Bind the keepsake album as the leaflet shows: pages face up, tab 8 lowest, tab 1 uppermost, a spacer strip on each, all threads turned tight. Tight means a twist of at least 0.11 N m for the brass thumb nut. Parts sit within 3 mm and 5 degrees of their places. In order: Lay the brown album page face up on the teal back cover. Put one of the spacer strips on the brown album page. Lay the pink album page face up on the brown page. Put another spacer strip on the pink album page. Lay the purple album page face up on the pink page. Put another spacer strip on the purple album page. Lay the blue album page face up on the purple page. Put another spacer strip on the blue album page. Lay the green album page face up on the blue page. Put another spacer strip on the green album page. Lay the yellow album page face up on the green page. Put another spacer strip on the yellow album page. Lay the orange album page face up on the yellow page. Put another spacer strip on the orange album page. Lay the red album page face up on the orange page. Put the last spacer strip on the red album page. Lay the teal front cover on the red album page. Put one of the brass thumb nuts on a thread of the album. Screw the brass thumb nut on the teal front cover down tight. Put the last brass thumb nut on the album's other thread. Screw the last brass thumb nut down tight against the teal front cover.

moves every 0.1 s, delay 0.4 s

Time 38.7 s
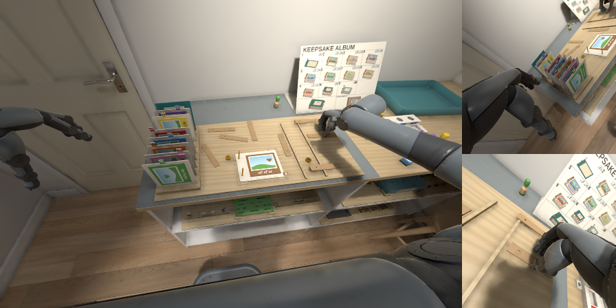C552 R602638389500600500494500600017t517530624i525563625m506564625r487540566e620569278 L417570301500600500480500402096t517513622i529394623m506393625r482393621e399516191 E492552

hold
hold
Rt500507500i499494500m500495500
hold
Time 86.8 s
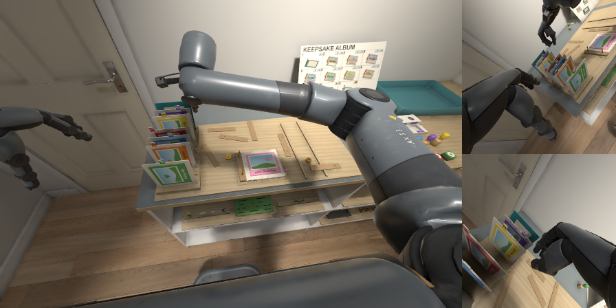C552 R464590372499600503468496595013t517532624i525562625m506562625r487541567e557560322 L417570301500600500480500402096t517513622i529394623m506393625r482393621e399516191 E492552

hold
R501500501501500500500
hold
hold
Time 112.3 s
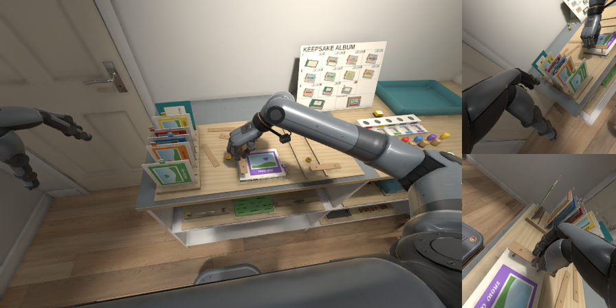C552 R508625344498600501401498488006t516534624i524555625m506559625r486543556e604579296 L417570301500600500480500402096t517513622i529394623m506393625r482393621e399516191 E492552

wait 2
R500501499500501500500
R500503499
R500504499
R500505500
R500505500
R500505500
R500504500
R500503500
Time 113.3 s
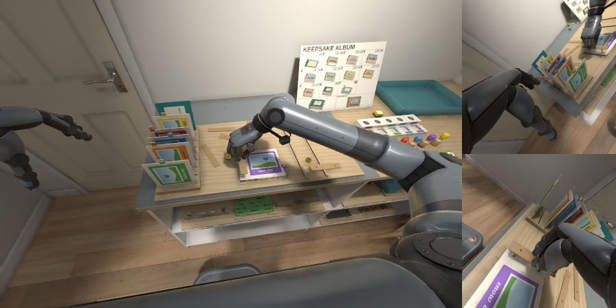C552 R508626344498600501401498489006t516534624i524555625m506559625r486543556e604580295 L417570301500600500480500402096t517513622i529394623m506393625r482393621e399516191 E492552

R500502500
hold
R500501499
hold
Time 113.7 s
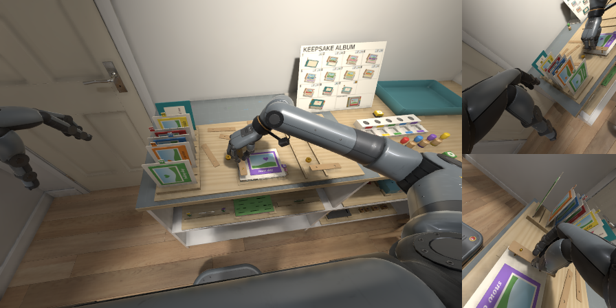C552 R508628344498600501401498489006t516534624i524555625m506559625r486543556e604580295 L417570301500600500480500402096t517513622i529394623m506393625r482393621e399516191 E492552

hold
hold
hold
hold
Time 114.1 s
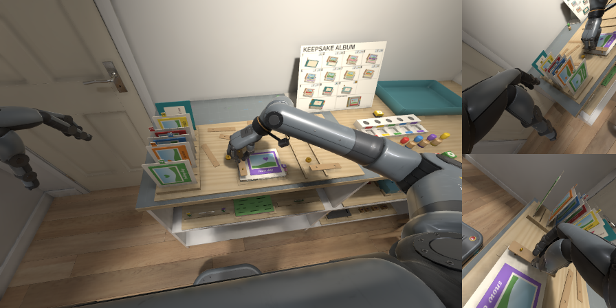C552 R508628344498600501401498488006t516534624i524555625m506559625r486543556e604581295 L417570301500600500480500402096t517513622i529394623m506393625r482393621e399516191 E492552

R500503500
R500506500
R500511500
R500513500
R501511500
R501508500
R500505500
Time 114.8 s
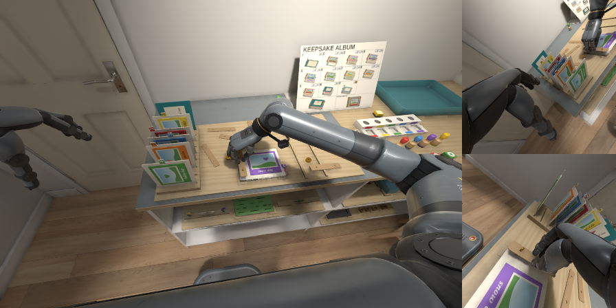C552 R508630344498600501401498488006t516534624i524555625m506559625r486543556e604581295 L417570301500600500480500402096t517513622i529394623m506393625r482393621e399516191 E492552

hold
hold
hold
Rt502510497i500496499r500499501
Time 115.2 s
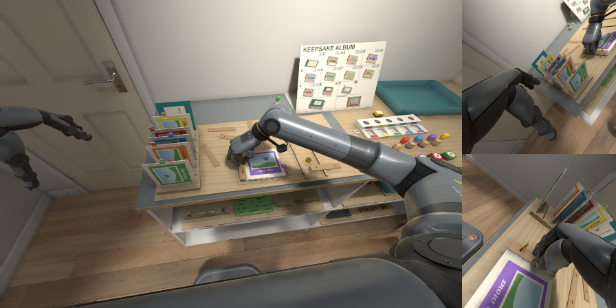C552 R509634344498600501401498489006t516534624i524555625m506559625r486543556e603583294 L417570301500600500480500402096t517513622i529394623m506393625r482393621e399516191 E492552

Rt501505498i500500499m500498498r500498504
Rt501500499i500505500m500501499r500498506
Rt500498500i501507500m500503500r500497507
Rt500497500r500498507
Ri500503500m500502500r500500505
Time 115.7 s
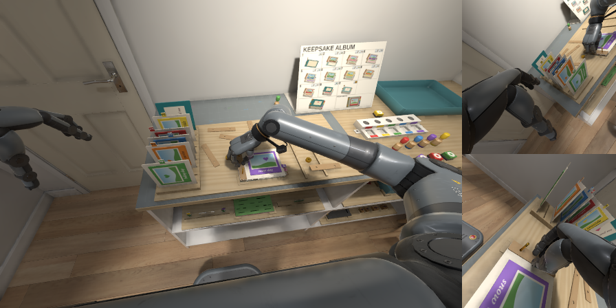C552 R508635344498600501401498489006t516534624i524555625m506559625r487542557e603583294 L417570301500600500480500402096t517513622i529394623m506393625r482393621e399516191 E492552

R500498500
R500496500
R500490500e502493502
R500482500
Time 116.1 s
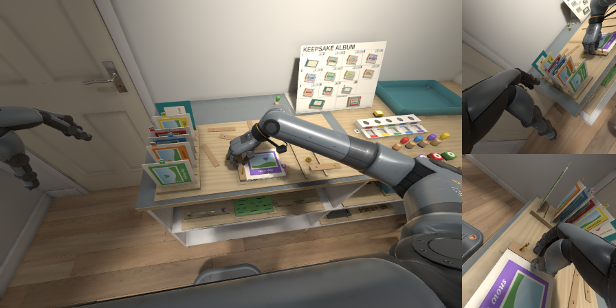C552 R508635344498600501401498489013t516532623i525562625m506562625r487539565e603583294 L417570301500600500480500402096t517513622i529394623m506393625r482393621e399516191 E492552

R499472500500502500500
R496465500500506500500
R492462500500512500500
R488464501500520500500
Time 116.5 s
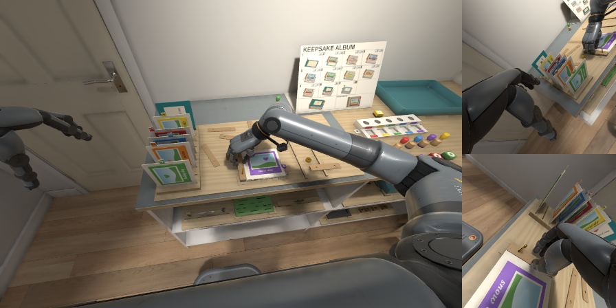C552 R508632344498600501401498488014t516532623i525562625m506562624r487541567e603582294 L417570301500600500480500402096t517513622i529394623m506393625r482393621e399516191 E492552

R484467502499526499500
R482468502499529499500
R481469501500530499500
R480470501500531500500
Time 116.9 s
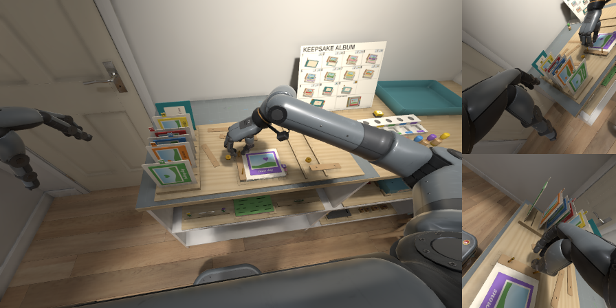C552 R505615344498600502400498507014t516532623i525562624m506562624r487541567e605576296 L417570301500600500480500402096t517513622i529394623m506393625r482393621e399516191 E492552

R480471501500531500500m500499500
R479472502500530500500
R475477502500528500500
R470484501501525500500
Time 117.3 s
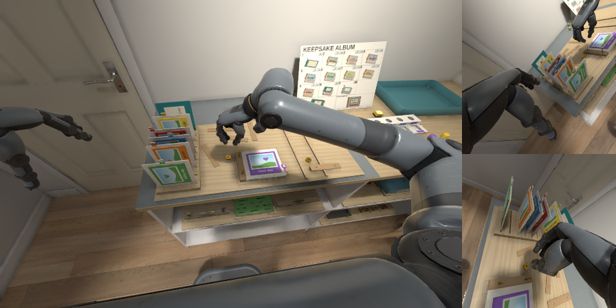C552 R498603345499600501410499544014t516532623i525562624m506562624r487541567e603574299 L417570301500600500480500402096t517513622i529394623m506393625r482393621e399516191 E492552

R465490501502522500500
R461495500502519500500
R460498500502518500500
R459499500503518501500
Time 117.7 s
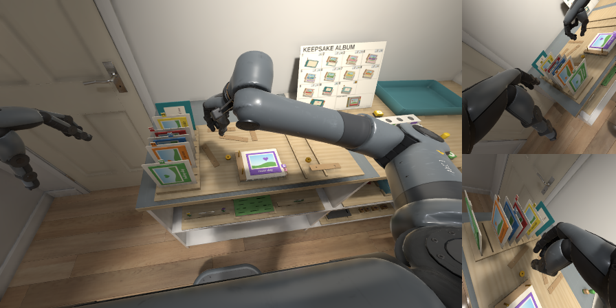C552 R488592345499600500437499577013t516532623i525562624m506561624r487541567e592573308 L417570301500600500480500402096t517513622i529394623m506393625r482393621e399516191 E492552

R461499500503517501500
R463499500503515501500e454491507
R470499500502513501500
R479499500501509501500
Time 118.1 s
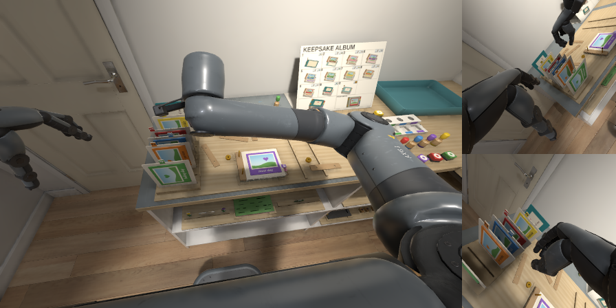C552 R472590345499600503462497592013t516531623i525562625m506561624r487541567e572572317 L417570301500600500480500402096t517513622i529394623m506393625r482393621e399516191 E492552

R489499500501505500500
R496500500501502500500
R500500500
hold
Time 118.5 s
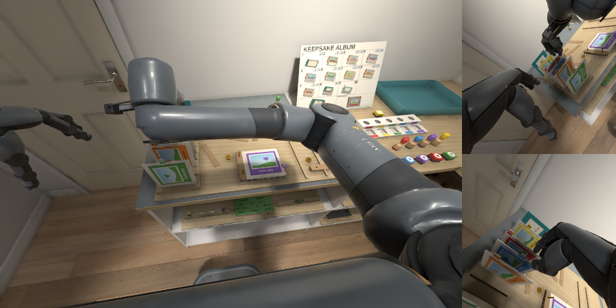C552 R456589345499600506484494599013t516531623i525562625m506561624r487541567e550569320 L417570301500600500480500402096t517513622i529394623m506393625r482393621e399516191 E492552

hold
hold
R497501499
R494503498500500501500
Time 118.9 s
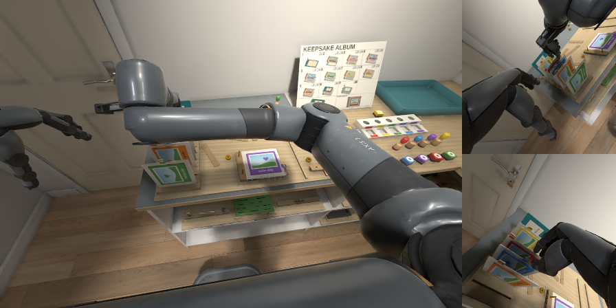C552 R455589345499600507486493599013t516531623i525562625m506561624r487541567e548568320 L417570301500600500480500402096t517513622i529394623m506393625r482393621e399516191 E492552

R492506497
R491509497500500501500
R492511498
R495513499
R498514500
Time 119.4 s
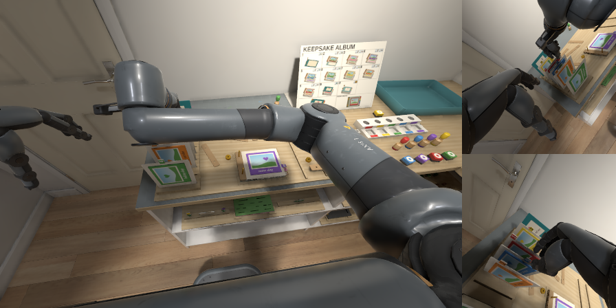C552 R454590345499600507486493599013t516531623i525562625m506561624r487541567e547569320 L417570301500600500480500402096t517513622i529394623m506393625r482393621e399516191 E492552

R500513500
R501512500
R501511500
R500509500
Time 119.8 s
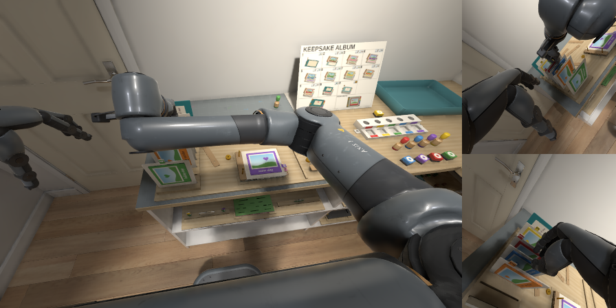C552 R451595344498600506486493599013t516531623i525562625m506561624r487541567e545571319 L417570301500600500480500402096t517513622i529394623m506393625r482393621e399516191 E492552

R500507500
R500506500
R500504500
Rt501500500
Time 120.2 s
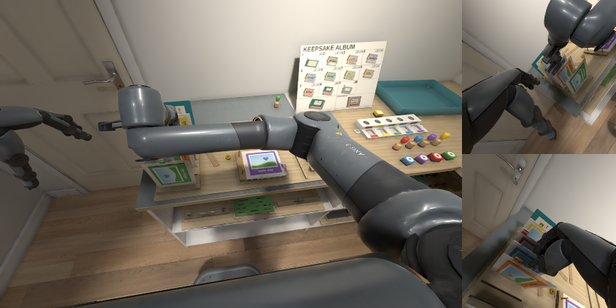C552 R451600344498600506486493599013t516531623i525562625m506561624r487541567e545573318 L417570301500600500480500402096t517513622i529394623m506393625r482393621e399516191 E492552

hold
hold
Rt500504500i500495500m500495500
hold
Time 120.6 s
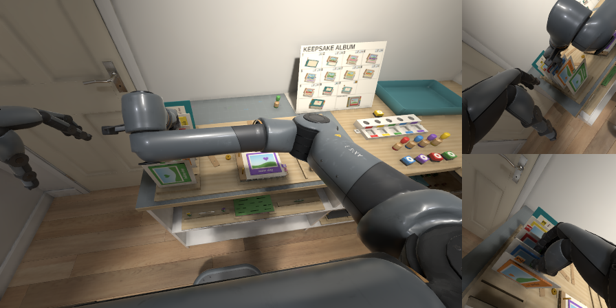C552 R450603344498600506486493599013t516532623i525562625m506561624r487541567e546574318 L417570301500600500480500402096t517513622i529394623m506393625r482393621e399516191 E492552

Rm500495500
Rt500503500i500495500m500495500
Rt500503500i500495500m500495500
Rt500499500i500495500m500500499
Rt501505498i500498499m500497498
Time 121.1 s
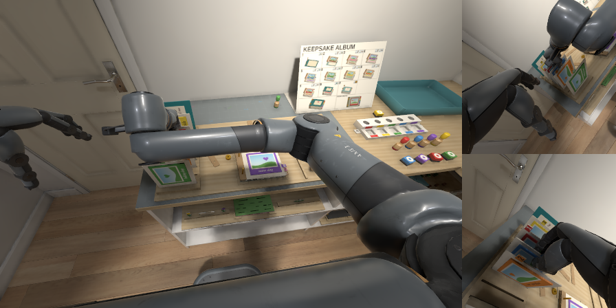C552 R450603344498600506486493599005t517536623i524558625m506557625r487541567e546574318 L417570301500600500480500402096t517513622i529394623m506393625r482393621e399516191 E492552

Rt502516494i500494497m500493496r500500497
Rt503526489i499489494m500488494
Rt503526488i499487494m500487493r500500497
Rr500500497
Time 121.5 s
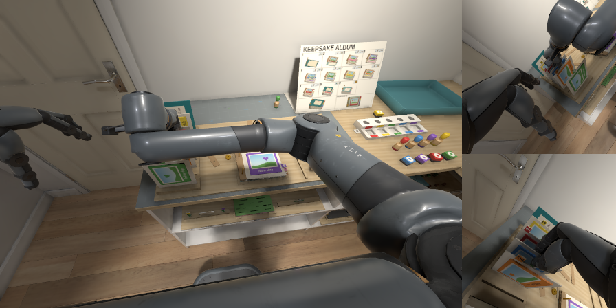C552 R450603344498600506486493599003t517535624i524554625m506555625r487541567e546574318 L417570301500600500480500402096t517513622i529394623m506393625r482393621e399516191 E492552

Rt504525489r500500497
R500497500r500500497
R500493500r500500497
R500488499
R501483498r500501497e500489503
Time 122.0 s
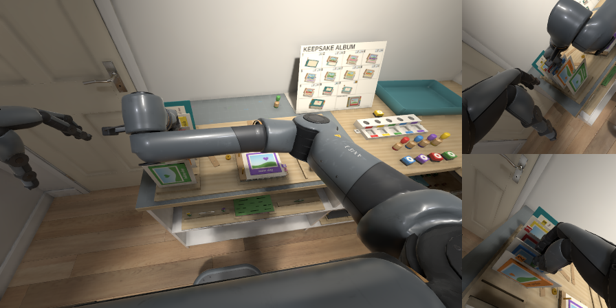C552 R450603344498600506486493599000t516539622i524554624m506554624r487541563e546574318 L417570301500600500480500402096t517513622i529394623m506393625r482393621e399516191 E492552

R501481498e500489503
R501484499
R500491499r500501499
hold
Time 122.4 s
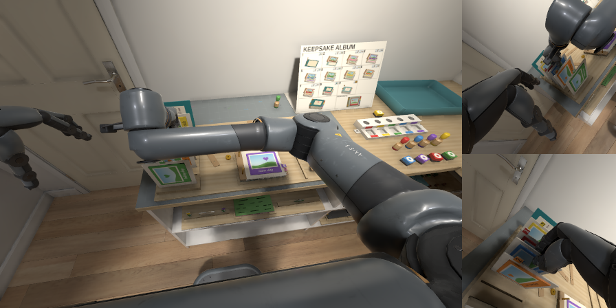C552 R450600344498600507486493599000t517539622i524554624m506554624r487541559e545573318 L417570301500600500480500402096t517513622i529394623m506393625r482393621e399516191 E492552

hold
hold
hold
hold
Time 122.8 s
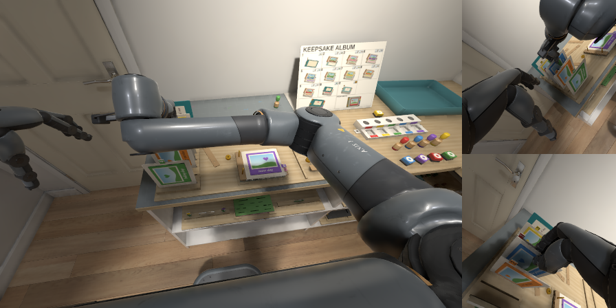C552 R451594344498600506486493599000t517539622i524554624m506554624r487542557e545570319 L417570301500600500480500402096t517513622i529394623m506393625r482393621e399516191 E492552

hold
R508499501
R518497503
R532495505
R544493506
R551492507
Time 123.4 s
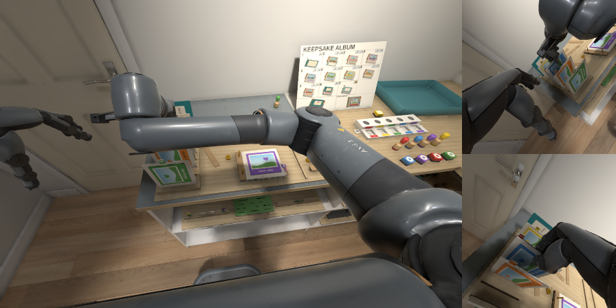C552 R451594344498600506486493599000t517539622i524554624m506554624r486542557e545570319 L417570301500600500480500402096t517513622i529394623m506393625r482393621e399516191 E492552

R553492508e549500494
R549491509498502501500e545497492
R543490509496504503500
R535491510493507505500
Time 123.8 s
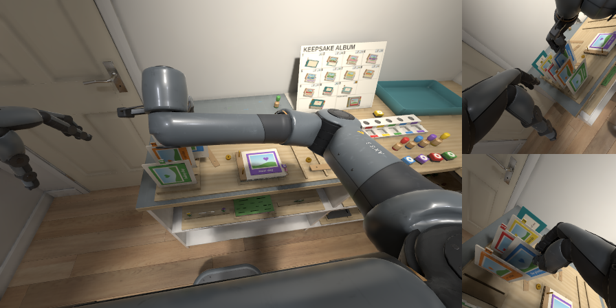C552 R466591346497600507486493599000t517539622i524554624m506554624r486542557e557572319 L417570301500600500480500402096t517513622i529394623m506393625r482393621e399516191 E492552

R529491512490510506500
R525491513489512507500e516499494
R523493512488513508500e518490495
R523496510488513508500e518492494
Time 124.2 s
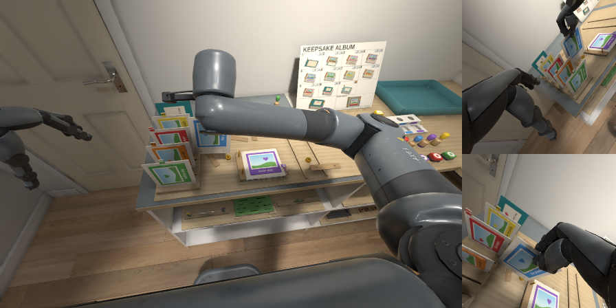C552 R486588350494600503490496599000t517539622i524554624m506554624r486542557e576572316 L417570301500600500480500402096t517513622i529394623m506393625r482393621e399516191 E492552

R525498510489513508500
R525501509489513508500e516502491
R525503508488512508500e520495490
R525505507488512509500e521496488
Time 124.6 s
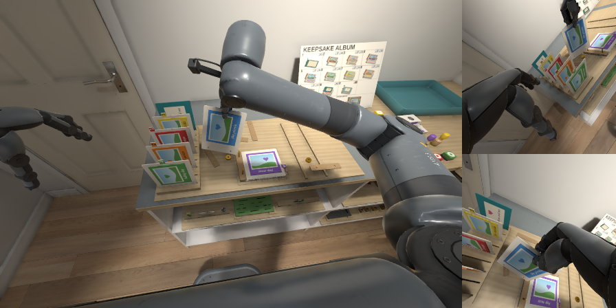C552 R497585355482598488507513599000t517539622i524554624m506554624r486542557e584572313 L417570301500600500480500402096t517513622i529394623m506393625r482393621e399516191 E492552

R525506506489513509500
R526508505489513508500
R526509504488513508500
R525511503488513509500
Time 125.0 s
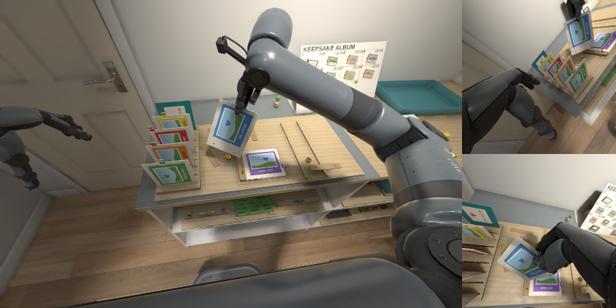C552 R507585359467591476522532592000t517539622i524554624m506554624r486542557e592570309 L417570301500600500480500402096t517513622i529394623m506393625r482393621e399516191 E492552

R525512502488513509500
R525513500488512508500
R525514498489512508500
R524515497489512508500
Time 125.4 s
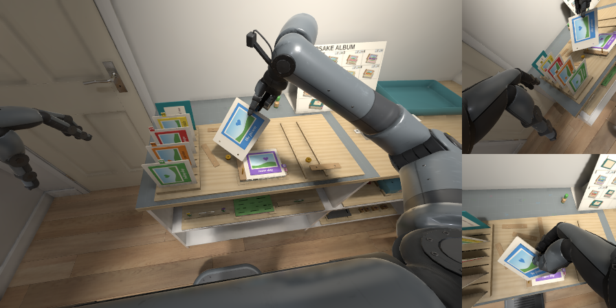C552 R517588360450581469534551579000t517539622i524554624m506554624r486542557e599573303 L417570301500600500480500402096t517513622i529394623m506393625r482393621e399516191 E492552

R523516496488513509500
R523517495488513509500
R523519494488512508500
R522519493488512508500
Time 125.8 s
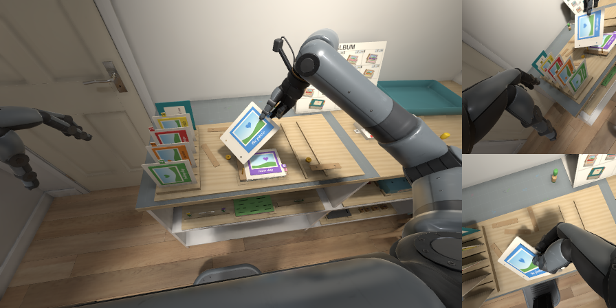C552 R528594360434568467539568561000t517539622i524555624m506554624r486542557e605576296 L417570301500600500480500402096t517513622i529394623m506393625r482393621e399516191 E492552

R521520491488513508500
R520522490489513509500
R519523489489512509500
R517523488489512508500
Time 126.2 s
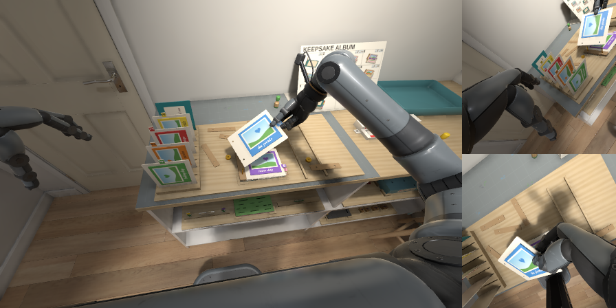C552 R537601358420552470539583540000t517539622i524555624m506554624r486542557e611580287 L417570301500600500480500402096t517513622i529394623m506393625r482393621e399516191 E492552

R515522489489511507500
R512517492492508506500
R508511494495505504500
R503505497
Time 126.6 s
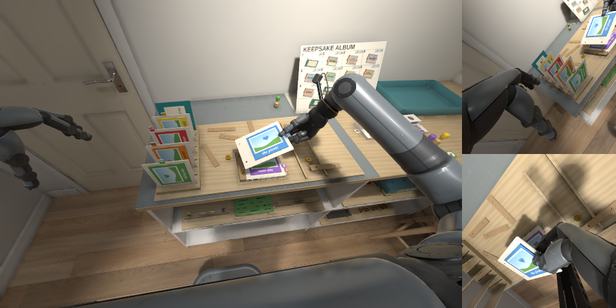C552 R546610354409537479533593518000t517539622i524555624m506554624r486542557e615584277 L417570301500600500480500402096t517513622i529394623m506393625r482393621e399516191 E492552

hold
R500500500500500500500t504524489i499486493m500488494
hold
hold
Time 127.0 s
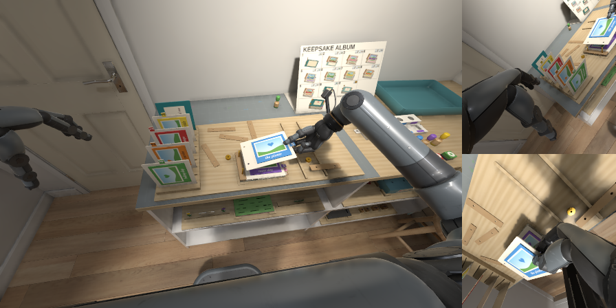C552 R550617351405527486527596504000t517539622i524555624m506554624r486542557e616587269 L417570301500600500480500402096t517513622i529394623m506393625r482393621e399516191 E492552

hold
hold
hold
hold
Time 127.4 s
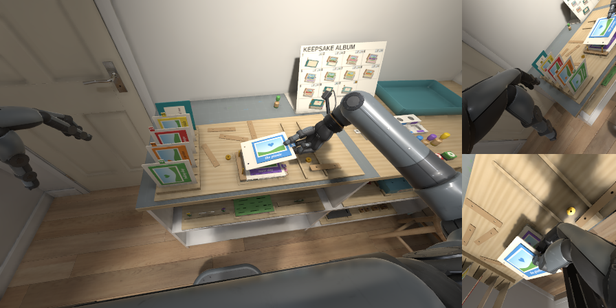C552 R550617351405527486527596504000t517539622i524555624m506554624r486542557e617587269 L417570301500600500480500402096t517513622i529394623m506393625r482393621e399516191 E492552

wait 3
R497501499501499501500
R493503498503498502500
R490505497503498502500
R490505497503498501500
R493504498502499501500
R497503499
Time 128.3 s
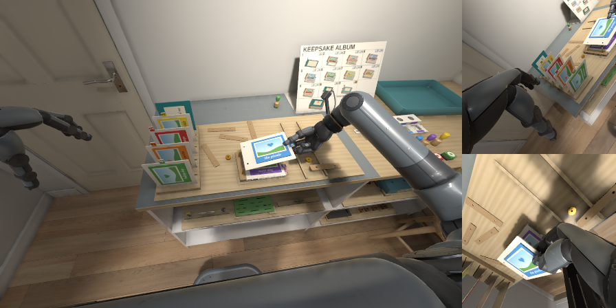C552 R549617351405527486526596506000t517539622i524555624m506554624r486542557e616588269 L417570301500600500480500402096t517513622i529394623m506393625r482393621e399516191 E492552

hold
hold
hold
hold
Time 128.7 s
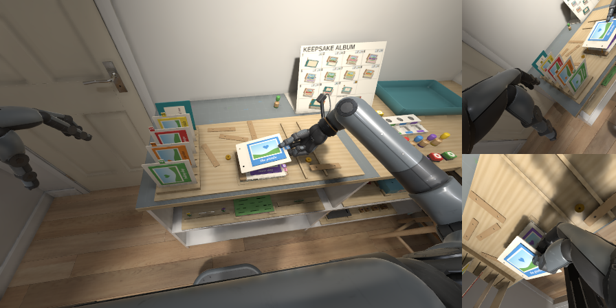C552 R546619350405526485524597510000t517539622i524555624m506554624r486542557e616590268 L417570301500600500480500402096t517513622i529394623m506393625r482393621e399516191 E492552

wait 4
R500501500
R499503500
R499504499
R500504500
R500504500
R500505500
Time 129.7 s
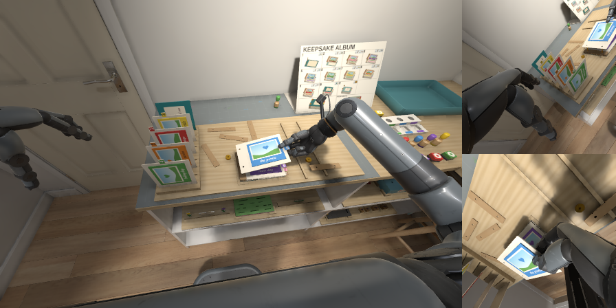C552 R546620350405526485524596510000t517539622i524555624m506554624r486542557e616590268 L417570301500600500480500402096t517513622i529394623m506393625r482393621e399516191 E492552

R500506500
R500505500
R500505500
R500504500
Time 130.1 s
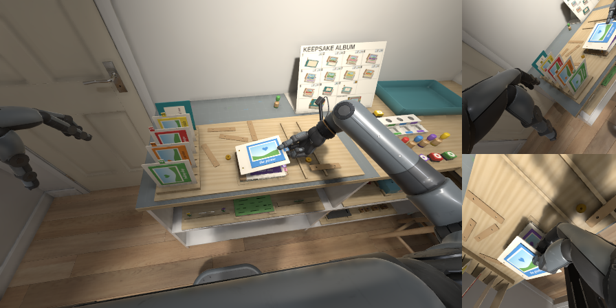C552 R546622350405526485524597510000t517539622i524555624m506554624r486542557e615590268 L417570301500600500480500402096t517513622i529394623m506393625r482393621e399516191 E492552

R500502500
R500501500
hold
hold
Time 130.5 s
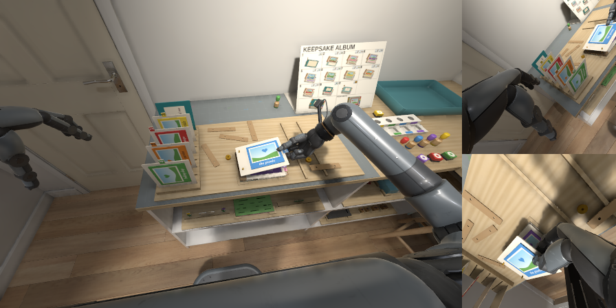C552 R546624350405526485524597510000t517539622i524555624m506554624r486542557e615591268 L417570301500600500480500402096t517513622i529394623m506393625r482393621e399516191 E492552

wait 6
R500500499
R500502499
R500504500
R500506500
R500508500t503524489i499486494
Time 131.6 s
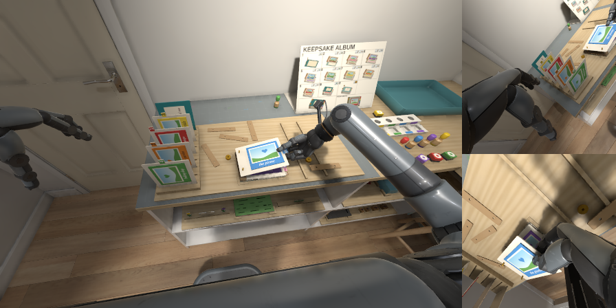C552 R546624350405526485524597510000t517539622i524555624m506554624r486542557e615591267 L417570301500600500480500402096t517513622i529394623m506393625r482393621e399516191 E492552

R500508500
R500506500
R500504500
hold
